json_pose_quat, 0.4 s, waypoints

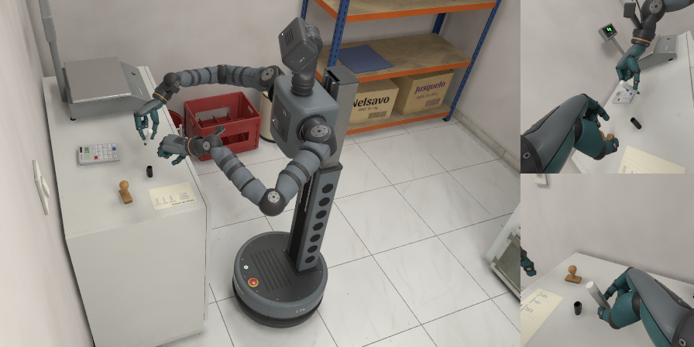R 537 -210 943, 12 51 -85, 99 0 14, 6, tips 15 30 124, 16 58 126, 7 45 65, -10 42 57, -21 41 52. L 501 -41 973, 27 -30 -91, -61 68 -41, 22, tips 15 -21 124, 15 -73 125, 7 -44 74, -10 -40 66, -21 -39 59. Camera 770 1170 2011, -34 -67 -66, -92 38 9
{"right": {"position": [0.537, -0.210, 0.943], "rotation": [0.136, -0.666, -0.695, -0.233], "gripper": 0.006, "thumb": [0.015, 0.030, 0.124], "index": [0.016, 0.058, 0.126], "middle": [0.007, 0.045, 0.065], "ring": [-0.010, 0.042, 0.057], "little": [-0.021, 0.041, 0.052]}, "left": {"position": [0.501, -0.041, 0.973], "rotation": [0.076, -0.352, 0.913, -0.194], "gripper": 0.022, "thumb": [0.015, -0.021, 0.124], "index": [0.015, -0.073, 0.125], "middle": [0.007, -0.044, 0.074], "ring": [-0.010, -0.040, 0.066], "little": [-0.021, -0.039, 0.059]}}

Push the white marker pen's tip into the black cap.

{"right": {"position": [0.550, -0.143, 0.951], "rotation": [0.289, -0.687, -0.556, -0.368], "gripper": 0.000, "thumb": [0.016, 0.037, 0.123], "index": [0.017, 0.051, 0.124], "little": [-0.021, 0.040, 0.053]}}
